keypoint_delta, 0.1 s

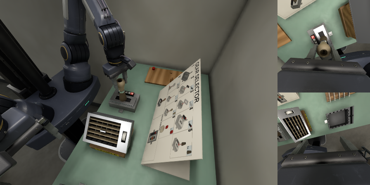R -243 308 78, 0 100 0, -45 0 -89, 110. L -95 420 428, 1 100 -2, -73 0 -69, 45. Base. Camera 592, -2 75 66, 100 2 0

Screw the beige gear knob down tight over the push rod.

R500500501500500499500500499 L498499501490501533510500475 B500500500
